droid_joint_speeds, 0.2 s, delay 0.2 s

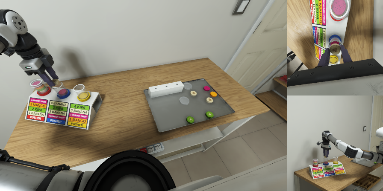R joints -73 105 77 84 76 104 82, 720 268 172, 1 0 -100, 99 -10 1, 35. Torso joints 568. Base. Head -15 49. Camera 245 -20 506, 63 -17 -75, -26 -97 0

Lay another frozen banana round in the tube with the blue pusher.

[-0.01, -0.04, 0.03, 0.04, 0.03, -0.04, -0.01, 0.71, 0.000, 0.000, 0.000, 0.00, 0.00, 0.00]
